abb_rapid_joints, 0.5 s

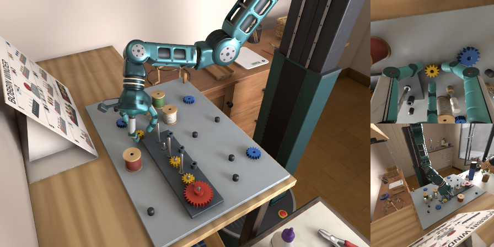R joints 13 28 74 36 -84 115, 564 -45 955, 0 0 -100, -60 -80 0, 47, tips 0 -32 152, 27 16 152, -28 16 152. Torso joints 820. Base. Camera 761 565 1537, -39 -64 -66, -86 51 1
MoveAbsJ [13.0,27.7,73.7,36.5,-84.3,115.4], vmax, fine, tool0;
g_MoveTo 47.3;
Set_thumb [0.0,-32.1,152.4];
Set_index [27.2,15.7,152.0];
Set_middle [-28.0,16.2,152.1];
Set_torso [819.6];
Set_base [0.0,0.0,0.0];

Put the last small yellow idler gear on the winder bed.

MoveAbsJ [12.9,27.5,72.3,36.5,-82.9,114.4], vmax, fine, tool0;
g_MoveTo 41.0;
Set_thumb [0.0,-26.1,152.4];
Set_index [23.2,13.7,152.0];
Set_middle [-24.1,14.2,152.1];
Set_base [-0.1,0.0,0.0];
